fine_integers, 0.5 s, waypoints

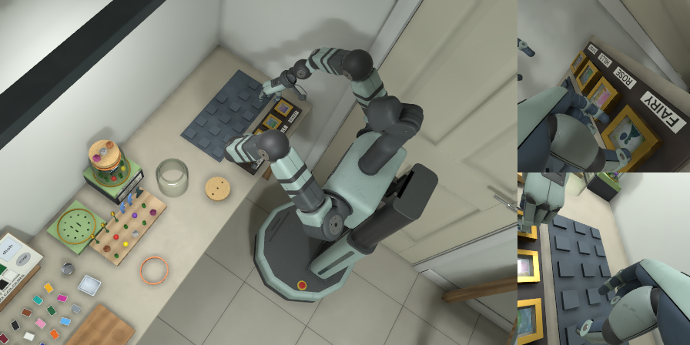R 481 -150 149, 0 0 -100, 76 64 0, 25, tips 13 13 105, 12 65 105, 5 37 62, -8 34 56. L 438 31 56, 1 1 -100, 1 100 1, 25, tips 12 -13 104, 12 -65 105, 5 -36 62, -8 -34 56. Base. Camera 175 720 1526, 11 -39 -91, -82 -55 14
48123,-14988,14860,-13230,-28465,59,2490,1290,1346,10482,1246,6514,10524,531,3678,6248,-823,3357,5567,43786,3092,5606,124,31290,115,2502,1245,-1322,10423,1219,-6521,10541,521,-3646,6229,-833,-3387,5554,0,0,0

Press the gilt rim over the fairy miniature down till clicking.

48113,-14924,14838,-13197,-28445,70,2433,1310,1412,10482,1286,6586,10569,449,3683,6273,-822,3359,5594,43786,3092,9106,126,31327,-38,4464,1233,127,10424,1216,-7952,10547,517,-3625,6146,-835,-3392,5492,1,37,2
